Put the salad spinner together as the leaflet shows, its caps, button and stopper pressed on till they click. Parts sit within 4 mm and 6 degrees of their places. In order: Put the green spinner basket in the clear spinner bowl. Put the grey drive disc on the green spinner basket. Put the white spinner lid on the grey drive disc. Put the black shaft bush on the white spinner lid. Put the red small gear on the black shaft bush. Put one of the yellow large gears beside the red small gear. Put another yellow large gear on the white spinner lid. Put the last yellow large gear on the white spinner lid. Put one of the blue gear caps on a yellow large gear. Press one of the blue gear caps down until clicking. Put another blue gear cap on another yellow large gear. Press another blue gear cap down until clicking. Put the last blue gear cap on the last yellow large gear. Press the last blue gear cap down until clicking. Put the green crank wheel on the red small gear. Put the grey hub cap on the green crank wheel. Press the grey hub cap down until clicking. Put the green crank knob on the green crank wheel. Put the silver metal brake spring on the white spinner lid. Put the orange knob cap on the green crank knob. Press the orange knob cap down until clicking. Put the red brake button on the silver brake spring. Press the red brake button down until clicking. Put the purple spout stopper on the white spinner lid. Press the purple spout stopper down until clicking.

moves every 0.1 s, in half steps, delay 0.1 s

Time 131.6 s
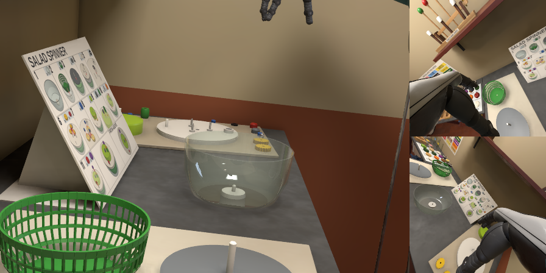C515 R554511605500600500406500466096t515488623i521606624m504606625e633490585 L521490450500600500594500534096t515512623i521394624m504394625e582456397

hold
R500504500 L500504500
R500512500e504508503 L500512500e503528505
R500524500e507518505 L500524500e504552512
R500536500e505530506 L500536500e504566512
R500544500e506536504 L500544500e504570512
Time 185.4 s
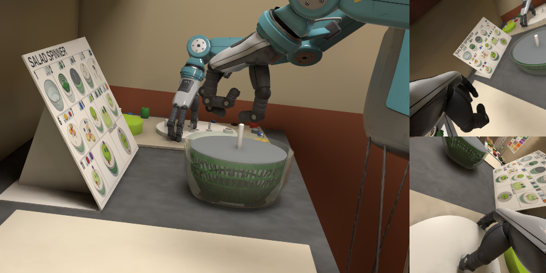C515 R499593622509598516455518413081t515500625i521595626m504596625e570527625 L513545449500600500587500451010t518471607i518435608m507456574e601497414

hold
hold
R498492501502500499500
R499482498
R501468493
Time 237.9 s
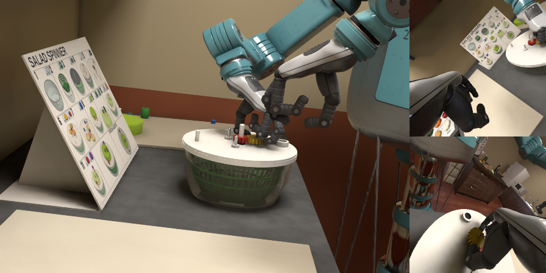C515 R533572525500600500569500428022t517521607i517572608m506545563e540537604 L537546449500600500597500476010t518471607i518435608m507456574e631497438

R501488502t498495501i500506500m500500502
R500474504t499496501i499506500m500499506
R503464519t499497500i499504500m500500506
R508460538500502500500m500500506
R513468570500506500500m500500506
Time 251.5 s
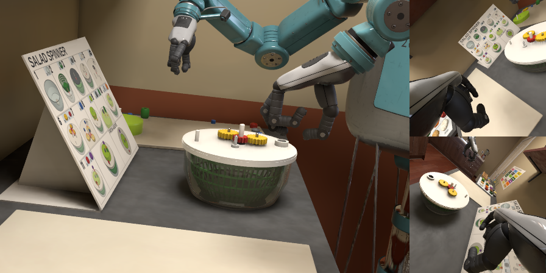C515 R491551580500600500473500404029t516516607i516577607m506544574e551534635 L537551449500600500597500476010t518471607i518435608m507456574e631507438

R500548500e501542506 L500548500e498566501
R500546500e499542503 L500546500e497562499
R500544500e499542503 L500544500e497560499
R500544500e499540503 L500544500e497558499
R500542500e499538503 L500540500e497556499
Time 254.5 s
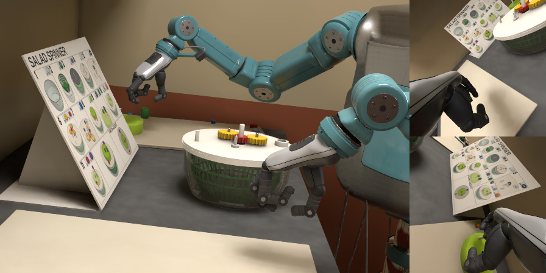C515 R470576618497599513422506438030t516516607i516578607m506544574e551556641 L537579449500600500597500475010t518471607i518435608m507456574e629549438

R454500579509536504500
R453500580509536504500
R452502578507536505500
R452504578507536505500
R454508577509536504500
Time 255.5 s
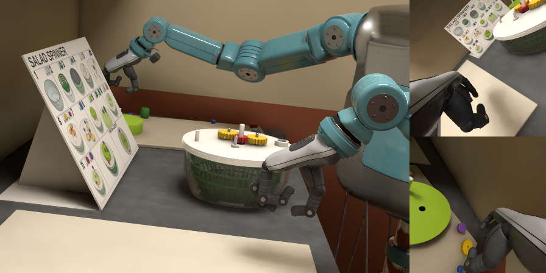C515 R446580659503597525400503499030t516516607i516578607m506544574e539543639 L537579449500600500597500475010t518471607i518435608m507456574e629549438

R485536519507528505500
R494524505506520504500
hold
hold
hold
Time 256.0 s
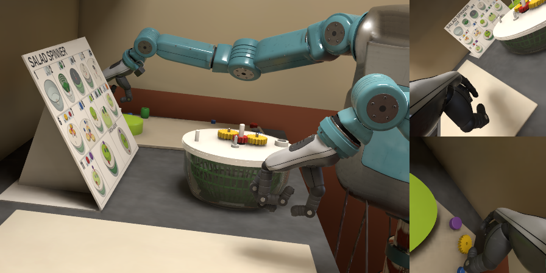C515 R443587665506595529402500519030t516516607i516578607m506544574e535543636 L537580449500600500597500475010t518471607i518435608m507456574e629549438

hold
hold
R501522506
R503544514
R503550514
R502542513
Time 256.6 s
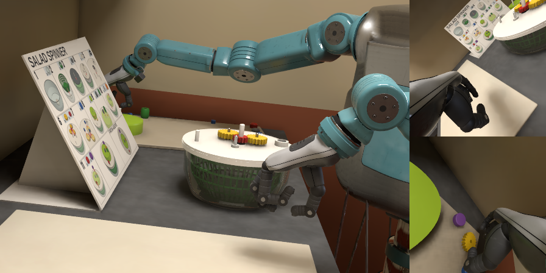C515 R443593666506595529402500519030t516516607i516578607m506544574e535544635 L537579449500600500597500475010t518471607i518435608m507456574e629549438

R503532510
R502524508
hold
hold
hold
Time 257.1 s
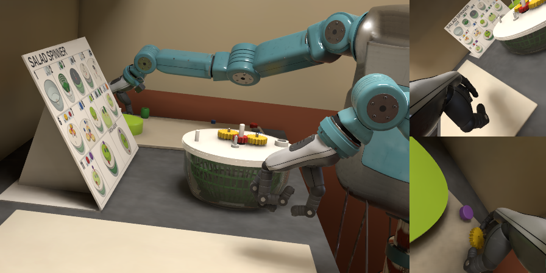C515 R444599668505595529402500519030t516516607i516578607m506544574e534546633 L537579449500600500597500475010t518471607i518435608m507456574e629549438

Rt500505499i500495500
hold
hold
Rt501503500i501495500
Rt501503500i501495500
Rt500500501i500500501
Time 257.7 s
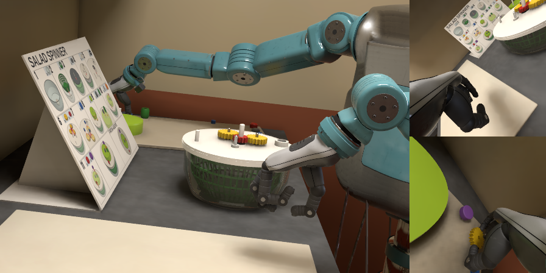C515 R444599668505595529402500519022t516521606i517572607m506544574e534546633 L537579449500600500597500475010t518471607i518435608m507456574e629549438

Rt499500500i500499500
Rt499502499i500497498m500500497
Rt500504499i500495498
Rm500500497
Rt501506499i501494499m500500497
Rm500500497
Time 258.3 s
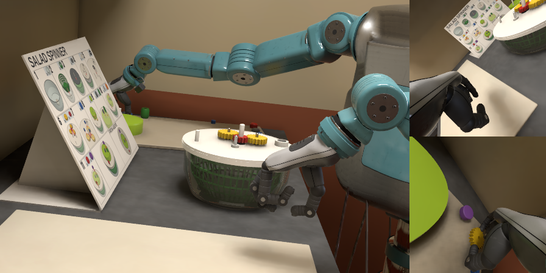C515 R444599668506595529402500519021t516521606i517571607m506544571e534546633 L537579449500600500597500475010t518471607i518435608m507456574e629549438

Rm500500497
R500502500t501505499m500500497
Rm500500497
Rm500500497
Rm500500497
hold
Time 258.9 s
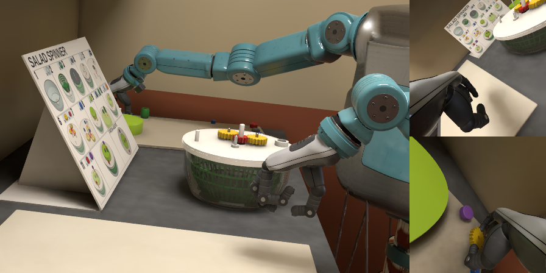C515 R444599668505595529402500519021t517522606i517571607m506544565e534546633 L537579449500600500597500475010t518471607i518435608m507456574e629549438

Rm500501498
Rt500505498e496514487
Re493522477
Ri501494498e492522475
Re492516479
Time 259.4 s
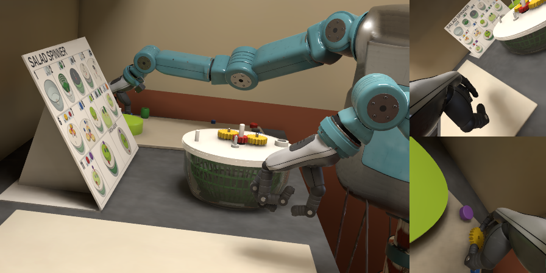C515 R444599668505596529402500519021t517522606i517571607m506545562e534548631 L537579449500600500597500475010t518471607i518435608m507456574e629548438

hold
hold
hold
R500490500
R500476500
R503458496
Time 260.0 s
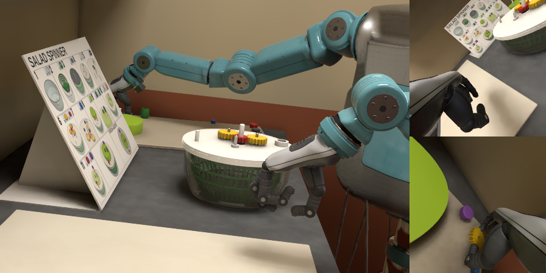C515 R444599668506595529402500519021t517522606i517571607m506545562e533550629 L537580449500600500597500475010t518471607i518435608m507456574e629548438

R507448487500498500500
R514436470498488501500
R524430454499478498500
R532434439499470498500
R537442430500468500500
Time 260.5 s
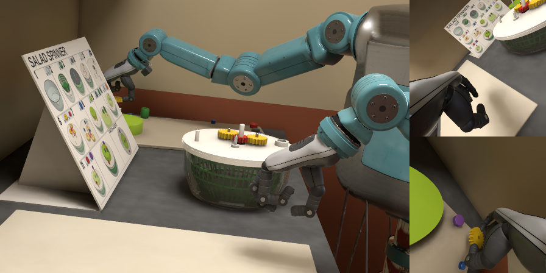C515 R446585662503596529401500511021t517522606i517571607m506545562e538552633 L537580449500600500597500475010t518471607i518435608m507456574e629548438

R540450424500468500500
R542454423499468498500
R541458421499466498500
R540460419499464498500
R542462419499464498500
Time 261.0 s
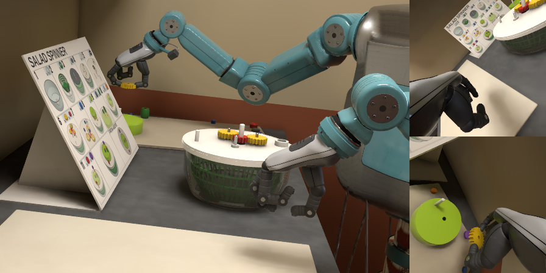C515 R455572645495595530401500485021t517522606i517571607m506545562e545558635 L537579449500600500597500475010t518471607i518435608m507456574e629548438

R542464419499464498500
R544466418497464499500
R544468418497462499500
R544468418499462498500
R543470416499462498500
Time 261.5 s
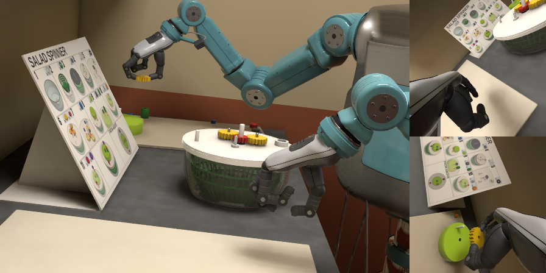C515 R467562622485595526413500452021t517522606i517571607m506545562e547561634 L537579449500600500597500475010t518471607i518435608m507456574e629548438

R543470416499462498500
R543472416499460498500e491482509
R542472414497460499500e491478513
R543474416497460499500
R543474416499460498500e484474508
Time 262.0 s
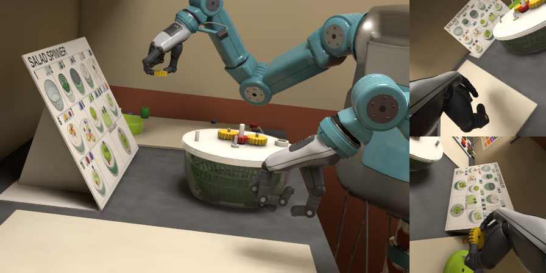C515 R477555603478595521431501427021t517522606i517571607m506545562e545558635 L537580449500600500597500475010t518471607i518435608m507456574e629549438

R542474414499460498500e482462513
R544478413497460499500e480462510
R544480413497460499500e476466501
R542480414497460499500
R542480414497460499500
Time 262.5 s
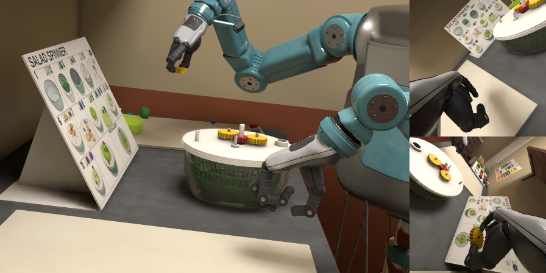C515 R490548579472595511464501407021t517522606i517571607m506545562e540550637 L537580449500600500597500475010t518471607i518435608m507456574e629549438

R544482413497460499500
R544484413497460499500e466448490
R543486416498462501500e468442489
R539490418497464499500e469434491
R537494426497466499500e467458474
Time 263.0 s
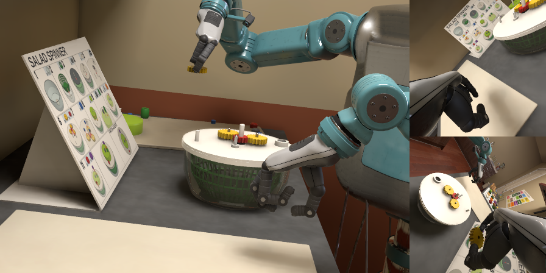C515 R500544558470596502495501400021t517522606i517571607m506545562e532536636 L537580449500600500597500475010t518471607i518435608m507456574e629548438

R534498429497470499500e461502445
R534498425497470499500
R537504419499466498500
R541512417499464498500
R541524417498464501500
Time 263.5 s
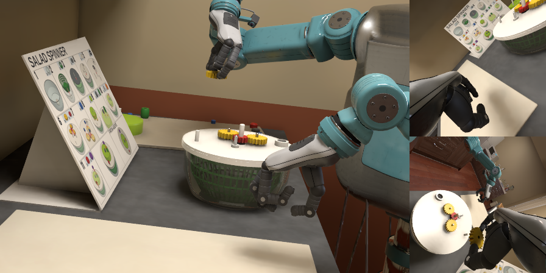C515 R510543539471596493524500403021t517522606i517571607m506545562e522536621 L537579449500600500597500475010t518471607i518435608m507456574e629548438

R539536422498466501500
R535552431500466500500
R527564446500468500500
R517566467497468499500
R510556484497470499500
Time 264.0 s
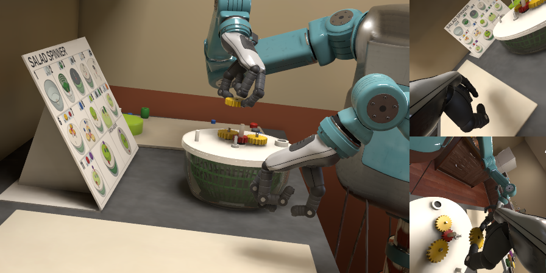C515 R520555517475596484555501417021t517522606i517571607m506545562e519546603 L537580449500600500597500475010t518471607i518435608m507456574e629548438

R504544494500470500500
R499528498500474500500
R500514500
R500504500500496500500
hold
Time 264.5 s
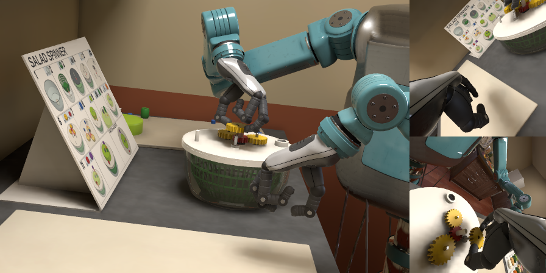C515 R522565515480596478573499431021t517522606i517571607m506545562e521551601 L537580449500600500597500475010t518471607i518435608m507456574e629548438

hold
Rt499505499
hold
hold
hold
R500504500
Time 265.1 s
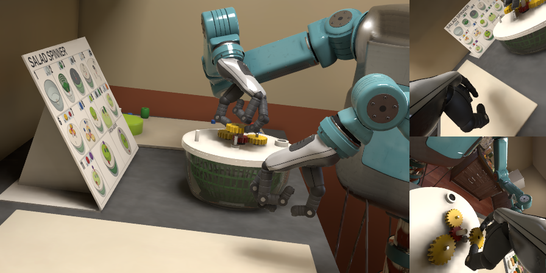C515 R522565515480596478573500432021t516522606i517571607m506545562e521550601 L537580449500600500597500475010t518471607i518435608m507456574e629548438

R500508500
R500510500
R501508502501502502500
R501510502
R500510500500500500500
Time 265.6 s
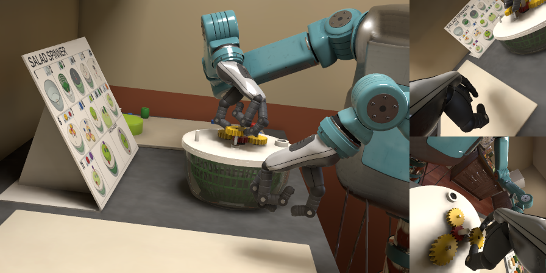C515 R521566515480596478573500431021t516522606i517571607m506545562e521551602 L537580449500600500597500475010t518471607i518435608m507456574e629548438

R500510500
R500510500
R500512500
R499512498
R500510500
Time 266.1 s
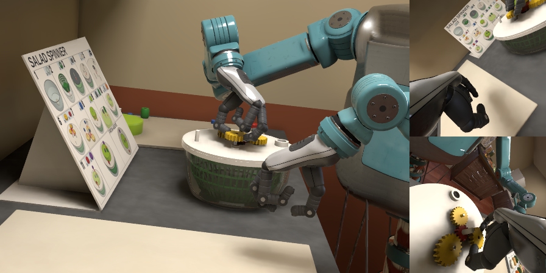C515 R522569515479596479573500431021t516522606i517571607m506545562e522552603 L537579449500600500597500475010t518471607i518435608m507456574e629548438

R500510500
R500510500
R500508500
R500504500
R500502500
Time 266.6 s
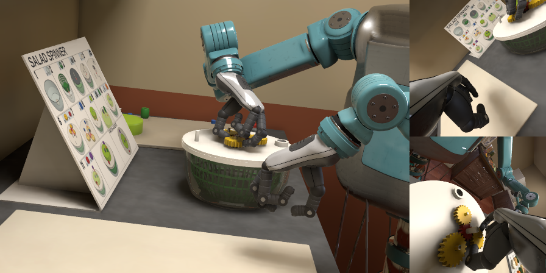C515 R521572515479596479573500431021t516522606i517571607m506545562e522553603 L537579449500600500597500475010t518471607i518435608m507456574e629548438

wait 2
R500502500t500503499i500496499
Rt500501500i500499500
Rt500499500i500501500
Rt500498500i500501500
Rt500497500i500502500
Rt499497500i500502500
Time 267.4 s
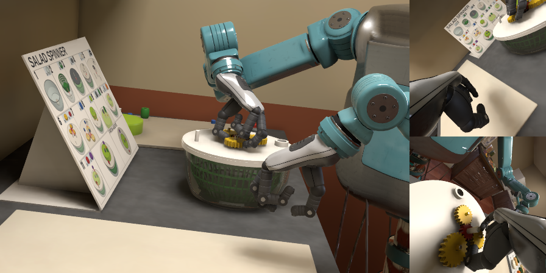C515 R522572515479596479572500431023t516521607i517573608m506545562e523553603 L537579449500600500597500475010t518471607i518435608m507456574e629548438

R500490500t499495501i499505500m500499503
R499478503t500497500m500498507
R501464511m500499508
R504456522502500499500m500499507
R507448541506500495500m500500505
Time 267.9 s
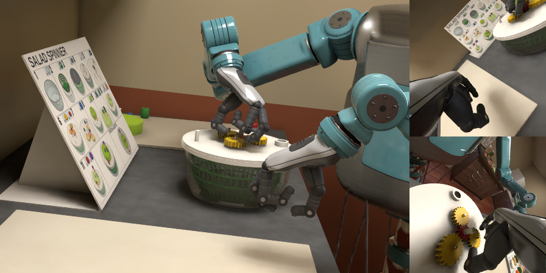C515 R522568516479596479572500431029t516516607i516578608m506543569e522552603 L537580449500600500597500475010t518471607i518435608m507456574e629548438

R508442556511500490500
R510442564513500487500
R511452571517500485500m500500501
R512480572517500485500
R509510567516500483500
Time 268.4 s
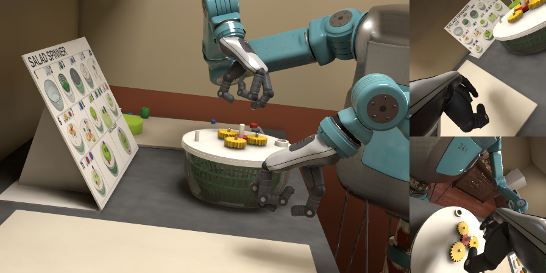C515 R524555528486598486572500431029t516516607i516578608m506543573e520543610 L537579449500600500597500475010t518471607i518435608m507456574e629548438

R506534544516500483500
R501540520515500486500
R499528503
hold
R502502499
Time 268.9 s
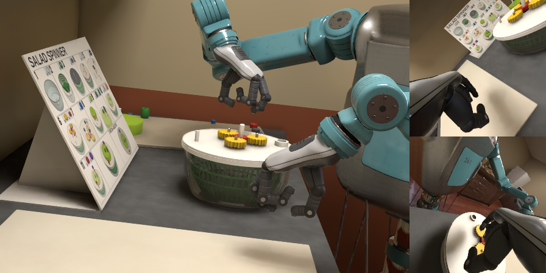C515 R526560541500600500572500431029t516516607i516578608m506543574e522543616 L537580449500600500597500475010t518471607i518435608m507456574e629548438

hold
hold
R500496500 L500496500
R500482500e500488496 L500482500e498492510
R501466502e504472496 L500464500e497478517
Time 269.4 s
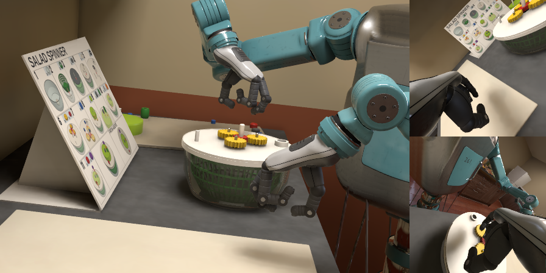C515 R526560541500600500572500431029t516516607i516578608m506543574e522543616 L537579449500600500597500475010t518471607i518435608m507456574e629548438

R501452502e504460496 L500450500e498464519
R501444502e503458492 L501444502e496458515
R499450498e503460492 L500452500e498460514
R499456498e504460496 L500458500e500460513
R500460500e505458497 L500458500e500460513
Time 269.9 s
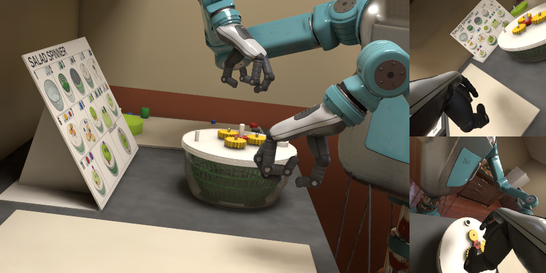C515 R526549541500600500572500431029t516516607i516578608m506543574e523534615 L537568449499600500597501475010t518471607i518435608m507456574e628540442

R500460500e505460497 L500458500e500460513
R500464500e505462497 L500464500e498464514
R499472498e506466499 L499474498e499470516
Re504480500 Le500484513
hold
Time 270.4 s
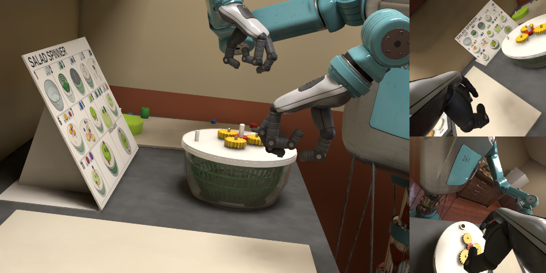C515 R526538541500600500572500431029t516516607i516578608m506543574e524524614 L537557449500600500597500475010t518471607i518435608m507456574e628530446

L500504500
R498498501500500500500
hold
hold
Re501506493
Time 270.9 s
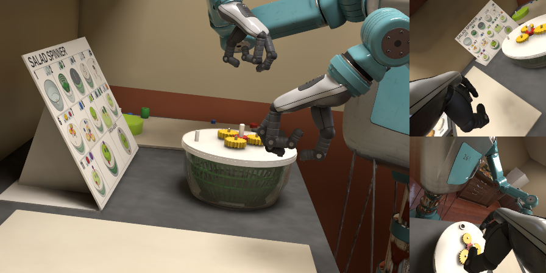C515 R526538541500600500572500431029t516516607i516578608m506543574e524523614 L537558449500600500597500475010t518471607i518435608m507456574e628530447

Re504518485
Re506530477
R499504507500506500500t501505500i501495500
R495508521500516500500t501511500i501489500
R490516543502526499500t500502500i500498500e522484572
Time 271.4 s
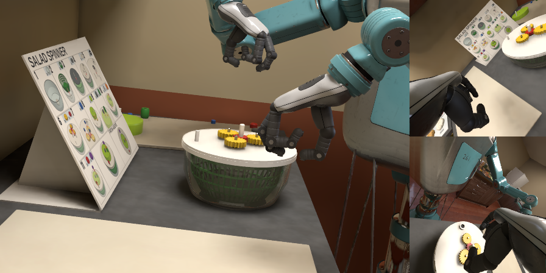C515 R526538541500600500571500430028t516517607i516577608m506543574e526527612 L537558448500600500597500475010t518471607i518435608m507456574e628530447

R488526564500530500500i500499500e538478597
R488530578500530500500t500499500i500496500e551484602
R489532581500530500500t501502500i501495500e564504587
R491534581500530500500i501495500e573526569
R496536585500532500500t500505500e583546554
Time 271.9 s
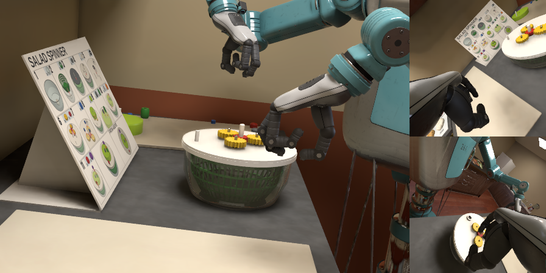C515 R523545557500600500551500414019t517522607i517568608m506543574e536525634 L537557449500600500597500475010t518471607i518435608m507456574e628529447

R500538589502534499500i500499500e592558541
R503538590502536499500
R505538591502538499500t500500499i500498499
R510540591502538499500i499500500 L500500500
R513540589502538499500i500499500e603530518
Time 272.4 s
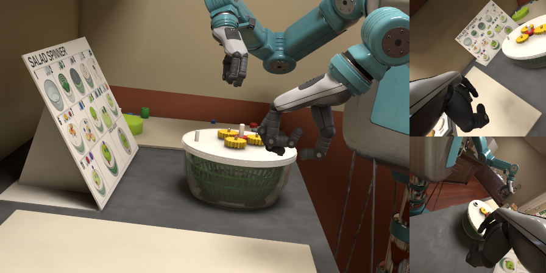C515 R523554580500600499523499403013t517527607i517566608m506543574e561538644 L537557449500600500597500475010t518471607i518435608m507456574e628529447

R515540589502538499500t501500500i500501500e602508525
R517540588502536499500t501502500e601504519
R521540586502536499500
R524538584502538499500t500501500
R527538585502538499500
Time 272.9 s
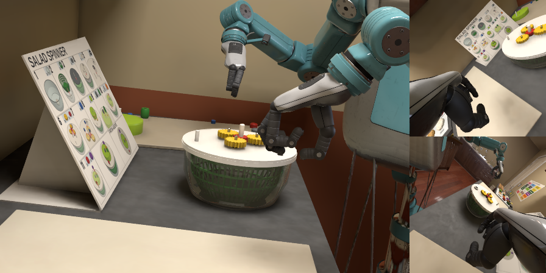C515 R527564603500600499489499401013t518527606i517567607m506543574e587543648 L537557449500600500597500475010t518471607i518435608m507456574e628529447

R529538584502538499500
R532538582500536500500
R536538580500536500500
R540538580502536499500
R544538579502536499500
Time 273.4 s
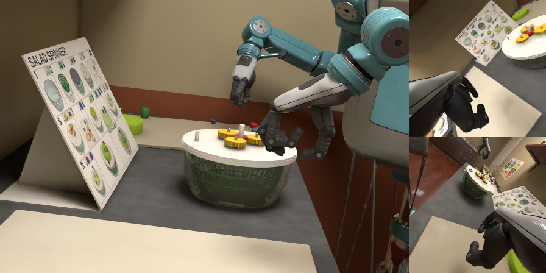C515 R533573623500600499460499409013t518527606i517567607m506543574e609545644 L537557449500600500597500475010t518471607i518435608m507456574e628529447

R547536575503534501500
R547536572501532502500e547512461
R547532566500532500500e538514461
R543528555499532498500e534508465
R536520540502530499500
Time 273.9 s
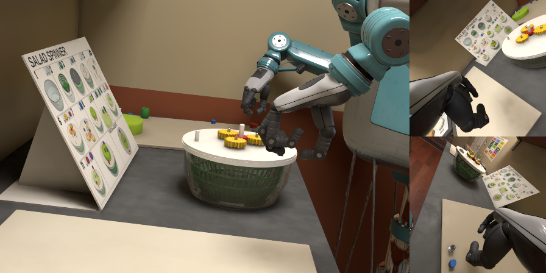C515 R545583642500600499433499425013t518527606i517567607m506543574e623546635 L537557449500600500597500475010t518471607i518435608m507456574e628530447

R526514525502526499500
R512506514
R502502504
R498500501500500500500
hold
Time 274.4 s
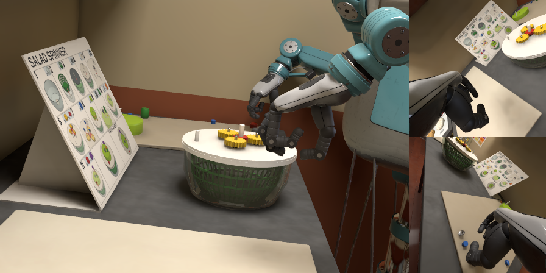C515 R552587650500600500420500440013t518527606i517567607m506543574e628546630 L537557448500600500597500475010t518471607i518435608m507456574e628529447

hold
R499522498e504498500
R499546498e510494502
R501554497e511490504
R502546499e507488505
